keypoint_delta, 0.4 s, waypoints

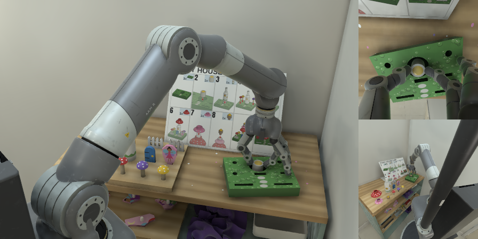R 261 768 1053, -1 100 -1, 97 1 -24, 30, tips 0 -28 176, 30 95 176, 0 25 178, -30 95 176. Camera 828, 0 50 86, 100 0 0

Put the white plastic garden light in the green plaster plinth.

R500501500496500501504500499t500497500i500500500m500502500r500500500
